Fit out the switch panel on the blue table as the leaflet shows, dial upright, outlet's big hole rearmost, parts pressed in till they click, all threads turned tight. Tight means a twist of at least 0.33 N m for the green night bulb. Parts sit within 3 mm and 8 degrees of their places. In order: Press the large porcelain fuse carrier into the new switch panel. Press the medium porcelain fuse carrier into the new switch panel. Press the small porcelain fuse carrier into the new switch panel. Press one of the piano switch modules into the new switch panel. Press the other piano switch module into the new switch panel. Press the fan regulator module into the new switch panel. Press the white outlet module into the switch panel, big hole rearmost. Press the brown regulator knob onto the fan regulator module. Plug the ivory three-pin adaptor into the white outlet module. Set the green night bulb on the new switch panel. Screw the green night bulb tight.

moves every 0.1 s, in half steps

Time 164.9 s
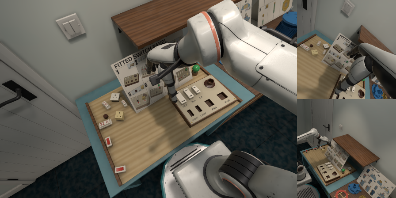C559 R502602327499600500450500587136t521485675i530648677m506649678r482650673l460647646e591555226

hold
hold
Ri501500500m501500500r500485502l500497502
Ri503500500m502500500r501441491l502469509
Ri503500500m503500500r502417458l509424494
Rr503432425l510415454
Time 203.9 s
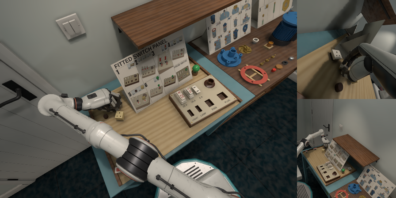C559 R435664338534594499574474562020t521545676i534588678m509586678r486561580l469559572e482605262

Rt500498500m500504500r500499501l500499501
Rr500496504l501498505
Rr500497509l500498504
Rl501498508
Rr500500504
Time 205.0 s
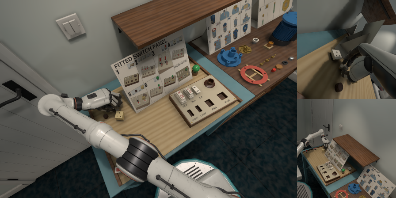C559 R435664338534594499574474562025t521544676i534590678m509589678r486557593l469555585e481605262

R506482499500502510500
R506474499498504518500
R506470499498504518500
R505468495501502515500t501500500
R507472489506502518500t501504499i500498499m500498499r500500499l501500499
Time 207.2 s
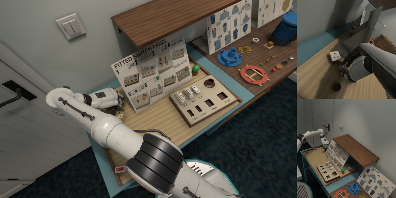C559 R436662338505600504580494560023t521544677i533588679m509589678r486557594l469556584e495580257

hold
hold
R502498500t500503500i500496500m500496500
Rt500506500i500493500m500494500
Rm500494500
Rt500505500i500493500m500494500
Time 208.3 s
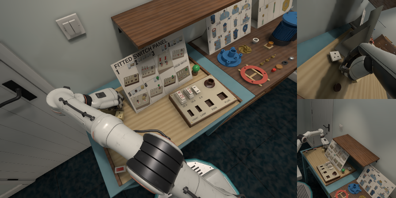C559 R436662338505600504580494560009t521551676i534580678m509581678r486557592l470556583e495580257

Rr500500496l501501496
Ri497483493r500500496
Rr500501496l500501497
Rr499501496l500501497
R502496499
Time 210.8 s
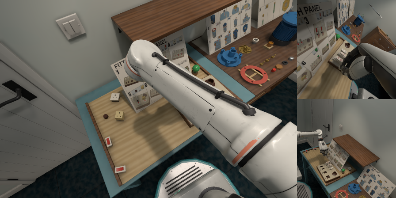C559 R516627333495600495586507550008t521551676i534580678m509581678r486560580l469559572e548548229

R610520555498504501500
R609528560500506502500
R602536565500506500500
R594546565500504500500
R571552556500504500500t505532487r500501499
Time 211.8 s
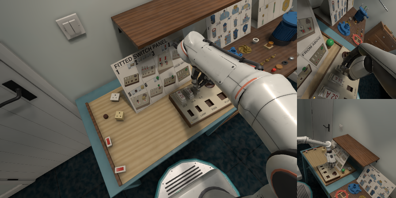C559 R551646357491599491589512544007t522551676i534580678m509581678r486561579l469559572e549551246

R500504498500500500500
R500500498500500500500
hold
hold
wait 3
R499500498
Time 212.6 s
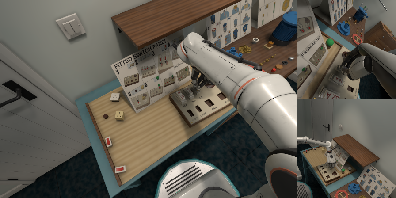C559 R551646357492599491589512543007t522551676i534580678m509581678r486561579l469559572e549551246

hold
hold
hold
R500502500
R498506500498498500500
R498508500
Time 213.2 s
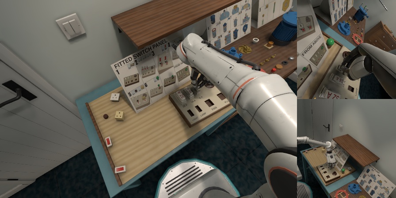C559 R551647357492599490589512544007t522551676i534580678m509581678r486561579l469559572e548551247

R500506498
R503504495
R505504495
R507504497
R508504500500500498500
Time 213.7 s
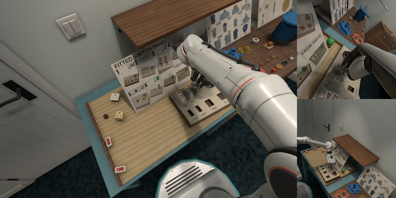C559 R551648357492599490589512544007t521551676i534580678m509581678r486561579l469559572e548551247

R508504502501500496500
R505504503503500495500
R498504500507500489500
R491504494508500483500
R490506491508500485500
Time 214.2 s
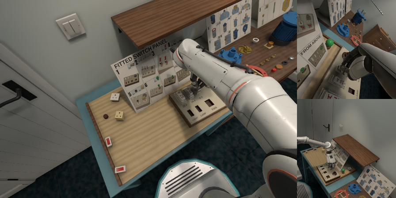C559 R551649357499600494590503544007t522552676i534580678m509581678r486561579l469559572e547551246

R491508494505500489500
R495508495
R499506498500498498500
hold
R499504498500500500500
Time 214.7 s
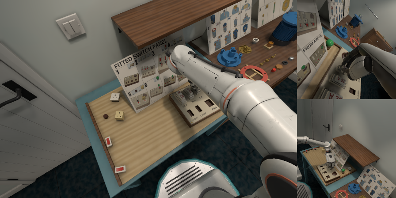C559 R551649357505600497589497545007t522552676i534580678m509581678r486561579l469559572e547551246

Rt506531487i495482493m499485492
hold
R500510498
R500514498
R501518496
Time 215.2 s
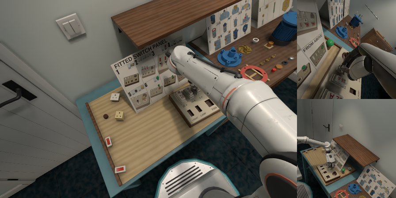C559 R551650357505600497589497545007t522552676i533581678m510581677r486561579l469559572e546551246

R499522496
R499526496
R499526496
R500524498t503531487i498483493
R500524498
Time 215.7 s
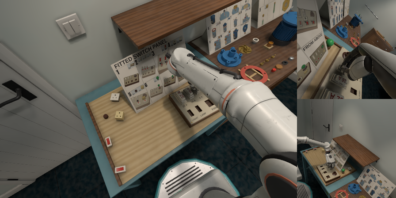C559 R551651357505600498589497545007t522552676i533580678m510580677r486561579l469559572e546551246

hold
hold
R499512498
R499504498t503524492i497488496m499489495
R498500500t501508498i499496499m499496499
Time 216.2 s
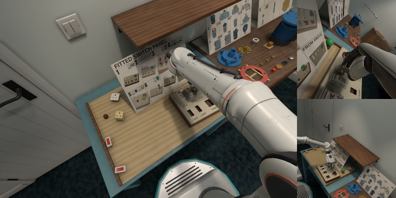C559 R551651357505600498590497544008t522551676i534580678m510581677r486561579l469559572e546551246

R498500500t500499500i500500499m500500499
R499500498t500499500i500501500m500501500
Rt500498499i500501499m500501499
Rt500498500i500502500m500502500
R500496500t500498500m500501499
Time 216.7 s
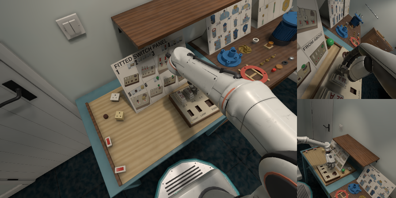C559 R551651357505600497589497545014t521548676i534584678m510584677r486561579l469559572e546551246

R500486500t500499500
R499474498t500501500
R494466490t500501500
R484464482500498500500t500497500i500505500m500504500r500499502l500499502
R465468463500492500500t500492501i500509500m500509501l499499502
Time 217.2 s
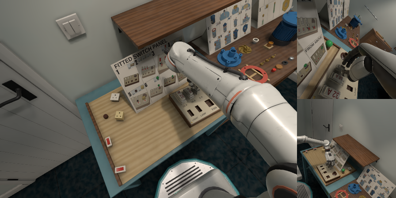C559 R548644354505600497589497546019t521546676i534587678m510586677r486560580l469559573e547550243

R450476443500486500500t500492501r501497508l500497507
R433484427500480500500r500498506l500498505
R423488416500474502500i500502500m499502500l502498508
R422492414500472502500r499500503l502499506
R420496411500468502500
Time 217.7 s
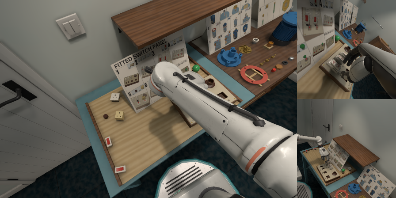C559 R528640333506600500577496564032t521540677i534594678m509594678r486558589l470555583e551547225

R418498413498466501500r500500503
R418500413497466503500r500500503l500500501
R420500413497466503500r500500503
R422500414497464503500r500500503
R422500414497464503500
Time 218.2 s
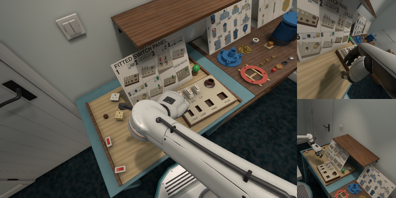C559 R505640310505600503551495586033t521540677i534594678m509594678r486557593l469555584e562548212

R420500413497462505500
R420502413495462505500
R420504413495464503500
R419506415497464503500
R421508416497464505500
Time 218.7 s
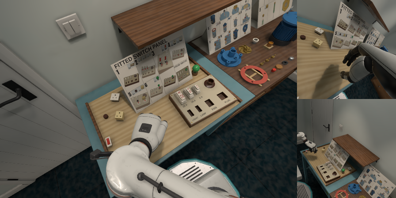C559 R483641287503600505520495598033t521540677i534594678m509594678r486558594l469555584e571549213

R421514416495466505500
R419522415495468503500
R422530420495470503500
R426538421495470505500
R437540434495476505500
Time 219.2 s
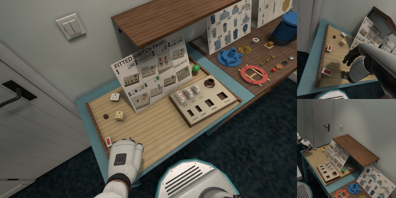C559 R462649265501600504491496600033t521540677i534594678m509594678r486558594l469555584e566548219

R450538449497484503500
R465532465497488503500
R478526479497492503500
R492516490
R497508495498498501500
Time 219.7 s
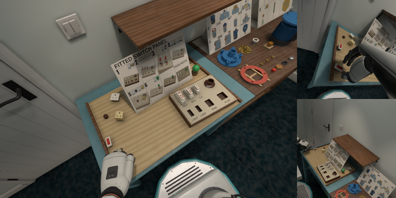C559 R455655258500600504484496599033t521540677i534594678m509594678r486558594l469555584e558547220

R499502498498498501500
R500500500
hold
hold
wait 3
R503500503
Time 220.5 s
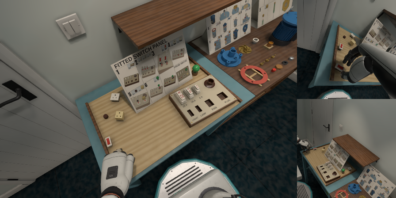C559 R455656257499600503483497598033t521540677i534594678m509594678r486558594l469555584e559547220

hold
hold
hold
R493508503
R485520505
R485532505500502500500
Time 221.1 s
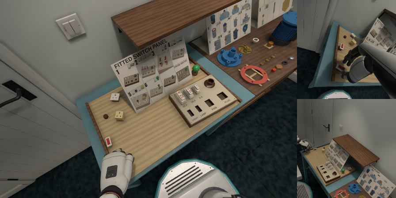C559 R454657258499600503483497598033t521540677i534594678m509594678r486558594l469555584e556547220

R489536504
R496526501
R502516500
hold
hold
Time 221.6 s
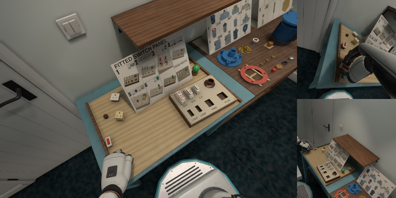C559 R452665258500600503484497599033t521540677i534594678m509594678r486558594l469555584e550547221

hold
Rt500503500i500498500m500498500
Rt500505500i500496500m500496500
Rt500505500i500496500m500496500
Rt500504500i500496500m500496500
Rt500504500i500496500m500496500
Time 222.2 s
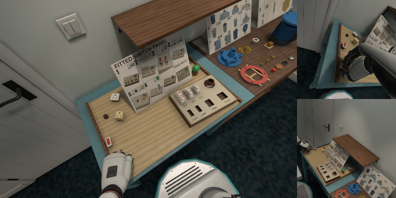C559 R452664258499600503484497599024t521545677i534590678m509590678r486558594l469555584e550547221

Rt500504500i500495500m500495500
Rt500505498i499498499m500498499
Rt501518494i498493497m500493496r500500497l501501497
Rt503530489i497488495m500488494r500500496l501501496
Rt503532488i498485495m499486494r500500496
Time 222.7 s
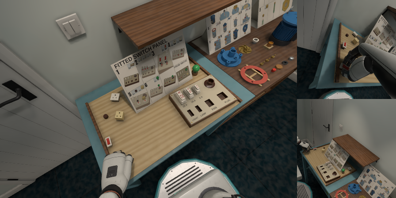C559 R452664258499600503484497599018t522548676i533587677m509587677r486558591l470556582e550547221

Rr500500496l501501496
Ri498485495m499485494r500500496
Rr500501496l501501497
Rr500501496l500501497
hold
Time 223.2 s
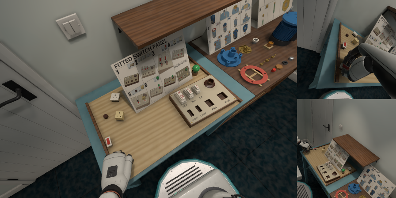C559 R452664258499600503484497599018t521548676i534587677m509587677r486558585l470557577e550547221

R501496502r499501496l500501497
R501486502
R505474503r500501497l500501497
R521464515500504500500
R540462530498508500500r500502498
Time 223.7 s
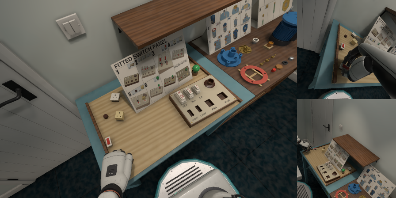C559 R453660260499600503485497599018t521548676i534587677m509587677r486559580l469559572e555547220

R567472548496518501500
R586482563495528503500
R596488572495536503500
R598488574497540503500
R600488575497544505500
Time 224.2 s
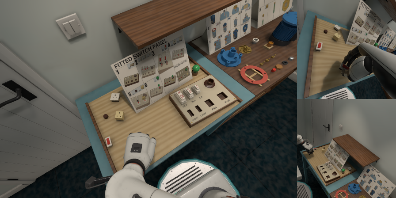C559 R473655274496600498507502600018t521548676i534587677m509587677r486561579l469559572e570549215

R602488573497548505500
R602488573497550505500
R602488573497550505500
R600488573499550504500
R600488573499550504500
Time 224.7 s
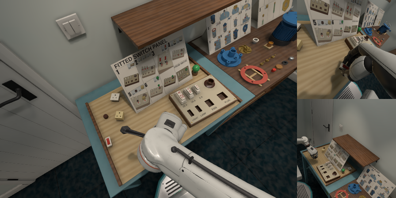C559 R502651295486599496553511584018t521548676i534587677m509587677r486561579l469559572e573551205

R602488573501550504500
R600490573501546504500
R599490570501542504500
R597492568503540503500
R584496561504532501500
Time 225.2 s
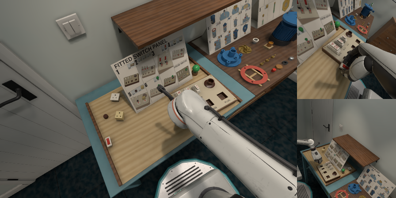C559 R529648315478597502581517556018t521548676i534587677m509587677r486561579l469559572e562549203

R567502548502522500500
R544514533502514499500
R525520518503508497500
R509518506503504497500
R501512502
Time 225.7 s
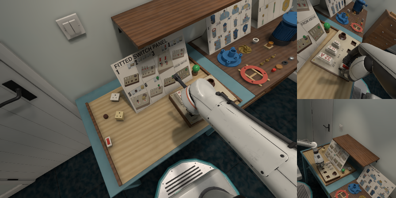C559 R539651323477597505587518546018t521548676i534587677m509587677r486561579l469559572e558548208

hold
hold
hold
hold
hold
R502506500500500498500
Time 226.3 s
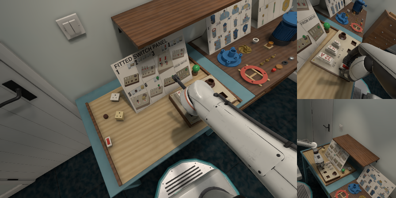C559 R539652323478597506587517546018t521548676i534587677m509587677r486561579l469559572e558548208

R502510500
R502510499500500498500
R502506499
R507502497
R511500496
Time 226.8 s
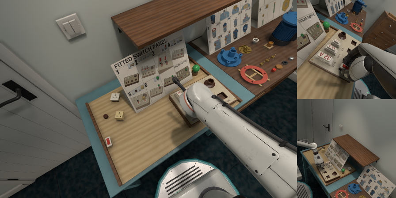C559 R540654323479598506587516546018t521548676i534587677m509587677r486561579l469559572e558548209

R507498497499500496500
R500500500499500487500
R491504502497500477500
R487508503495500470500
R485510503496500472500
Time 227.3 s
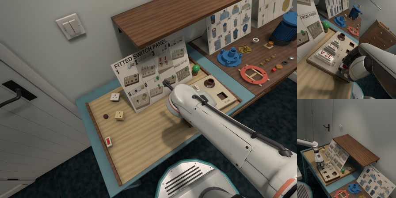C559 R539655322496600504589502545018t522548676i534587677m509587677r486561579l469559572e556547215

R489512504499500479500
R493508503498500489500
hold
R502502500
hold
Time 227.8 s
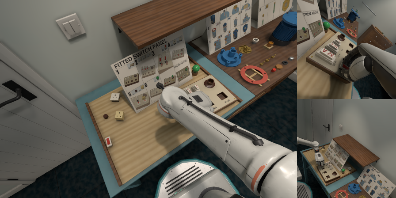C559 R539656323503600503589496545018t521548676i534587677m509587677r486561579l469559572e553547221

hold
R502504500
R502506500t502523492i498489497m499489495
Rt501508498i499496499m500496498
Rt500499500i500501500m500501500
Rt500499500i500501500m500501500
Rt500499500i500502500m500502500
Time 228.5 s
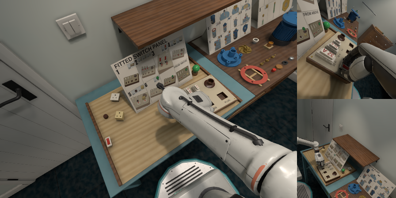C559 R539657323503600503589496545021t521545676i533588678m509588677r486561579l469559572e553547221

R500504500t500499500i500502500m500502500
hold
R500498500
R500492500i500499500
R502476500497500503500
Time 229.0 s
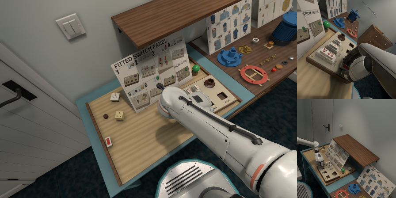C559 R539656323503600503589496545024t521545676i533590678m509590678r486561579l469559572e553547221

R501462502494500507500t500501500m500498500r500496515l501496513
R501470502t500504500i500496500m500496500
R502486500
Rt500503500i500496500m500496500
Rt500503500i500496500m500496500
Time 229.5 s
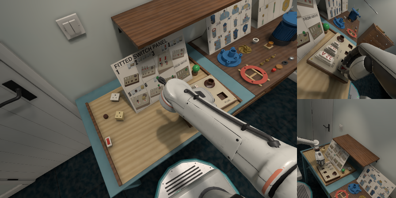C559 R539651323500600500589500545016t521548676i533586678m509586678r486557594l470555585e555547218

Rt500503500i500496500m500496500
Rt500503500i500496500m500496500
Rt500503500i500496500m500496500
Rt500503500i500496500m500496500
Rt500503500i500496500m500496500
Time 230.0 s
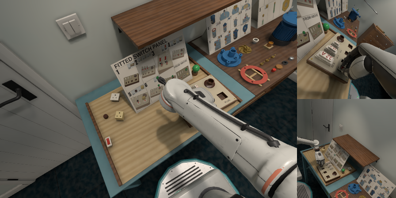C559 R539651323500600500589500545005t522553676i534579678m509579678r486557594l470555585e555547219

R500502500t500503500i500496500m500496500
R500510500t500503500i500495500m500496500
R500520498t500503500m500497500
R500526498t499504500
R500526498t500504499i499498499m500499500r500501499l500500499
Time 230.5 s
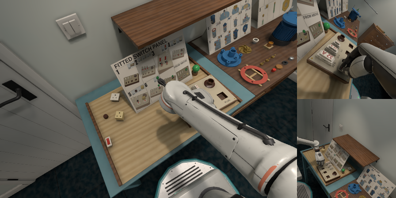C559 R539653323500600501589499546000t522557677i534573678m508573677r486557594l470555585e554547220

R501530496t501516494i498492497m500494497r500501497l501501497
R501530496t503527488i496485494m499488494r500500496l501501496
R499528494t503530486i496484493m499487494r500500496l501501496
R499526494m499488495r500500496l501501496
Rr500500496l501501497
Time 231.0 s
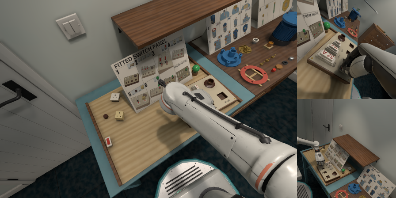C559 R539655324500600501589499546000t522560675i533572677m509570675r486557589l470556580e554547220

Rt503529487r500501496l500501497
R499524494r500501496l500501497
R499510494r500501496l500501497
R499494494r499501496l500501497
R501480496r499501497l500501497
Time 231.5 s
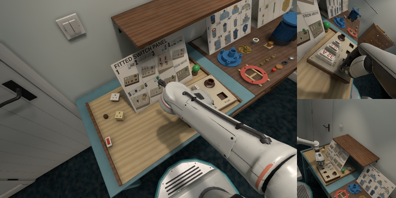C559 R539654323500600500589499545000t522561675i533572677m509570675r486558582l470558575e554547220

R499470498i496485494r499501497
R487468495500498500500r500502498
R472472489500494500500t503527488i496486494
R444484483500486500500t502513494i498497497m499500498r500500502l501499502
R420498473500474500500t500485501i501517501m501517502r500499505l501499505
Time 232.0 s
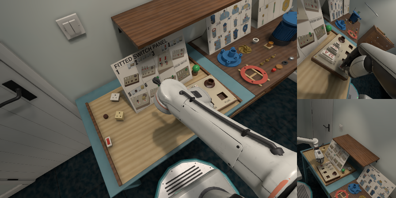C559 R532647321501600501587499550000t522561675i534572677m509570675r486560580l469559573e556547217

R399508466500462500500t499470502i501529501m501532503r500497511l501497510
R390510462500456502500t500469503i503527501m500527503r500498507
R384512461498450501500t499479501i499518500m500519501l500499505
R384512461497444503500r500500503l500500503
R388512461497444503500m500504500
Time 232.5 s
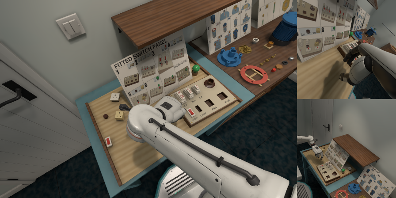C559 R502650311502600501558498582055t521528677i534604678m509605678r486557590l470556583e557547217

R390512460499442504500i500501500r500500503
R392512462499442504500
R392512462499442504500
R388512461497442503500
R386512461497444505500
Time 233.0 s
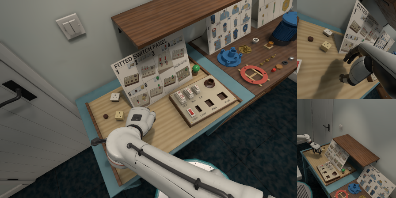C559 R472653301503600502508498600057t521527677i534605678m509606678r486557593l470556585e554547220

R384510461499446506500
R386510459499450506500
R400508464499458504500
R420506473499470504500
R442502482499480506500
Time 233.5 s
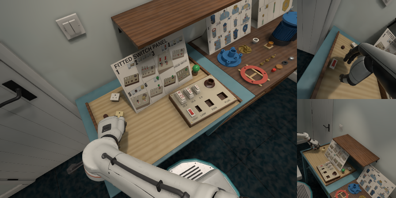C559 R445656292502600502469499595057t521527677i534605678m509606678r486557593l470556585e544548225

R464500487499488506500
R479498493499492504500
R488498497
hold
hold
